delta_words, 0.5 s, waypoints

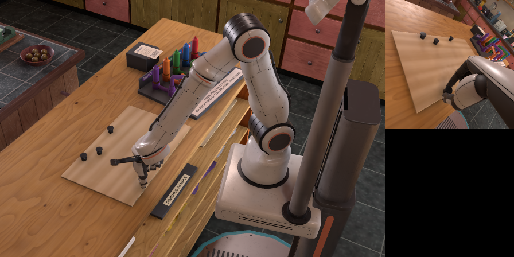R -117 1193 1101, 2 100 -4, -20 4 98, 3, tips 22 49 176, 23 85 178, 9 62 98, -14 57 87, -30 57 78. Base. Camera 1234, 3 65 76, 100 -5 0

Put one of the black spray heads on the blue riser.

R right 20 up 39 away 108 tipaway 0 close 3t501511497i502489497m500500494r500502494l500502495 B500500500
